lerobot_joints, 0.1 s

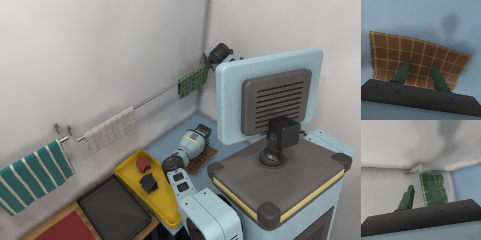R joints 105 14 -39 62 19 -96 -79, 735 -259 465, 69 -28 -67, -72 -22 -66, 34. L joints 83 -7 -84 58 60 -83 84, 502 -77 25, 5 2 -100, 32 -95 0, 52. Torso joints 464. Base. Camera -122 456 1099, 60 -39 -70, -52 -85 2
{"right_j1.pos": 104.9, "right_j2.pos": 14.3, "right_j3.pos": -39.0, "right_j4.pos": 61.9, "right_j5.pos": 18.8, "right_j6.pos": -95.7, "right_j7.pos": -78.7, "right_grip.pos": 31, "left_j1.pos": 83.2, "left_j2.pos": -6.8, "left_j3.pos": -84.5, "left_j4.pos": 57.9, "left_j5.pos": 60.5, "left_j6.pos": -83.0, "left_j7.pos": 83.7, "left_grip.pos": 47, "t1.pos": 463.6, "forward.pos": 0.0, "left.pos": 0.0, "turn_left.pos": 0.0}

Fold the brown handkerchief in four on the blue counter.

{"right_j1.pos": 104.9, "right_j2.pos": 14.3, "right_j3.pos": -39.0, "right_j4.pos": 61.9, "right_j5.pos": 18.8, "right_j6.pos": -95.7, "right_j7.pos": -78.7, "right_grip.pos": 31, "left_j1.pos": 82.6, "left_j2.pos": -7.3, "left_j3.pos": -84.6, "left_j4.pos": 56.5, "left_j5.pos": 60.1, "left_j6.pos": -82.2, "left_j7.pos": 83.1, "left_grip.pos": 47, "t1.pos": 463.6, "forward.pos": 0.0, "left.pos": 0.0, "turn_left.pos": 0.0}
